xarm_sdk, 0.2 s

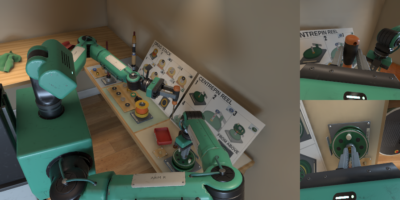R 552 -94 85, 1 1 -100, -97 -25 -1, 8. L 579 107 268, 69 -72 0, -72 -69 0, 33. Base. Camera 85 -654 949, 34 70 -63, 92 -39 6
right.set_servo_cartesian([551.6, -93.6, 85.0, -179.2, 0.3, -75.8])
right.set_gripper_position(62)
left.set_servo_cartesian([578.5, 106.6, 267.6, -25.4, -89.8, 159.3])
left.set_gripper_position(259)
base.move(0.0, 0.0, 0.0)

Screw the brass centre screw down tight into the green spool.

right.set_servo_cartesian([551.3, -94.7, 85.2, -179.6, 0.3, -104.7])
right.set_gripper_position(0)
left.set_servo_cartesian([578.4, 106.5, 267.8, -30.3, -89.8, 164.2])
left.set_gripper_position(183)
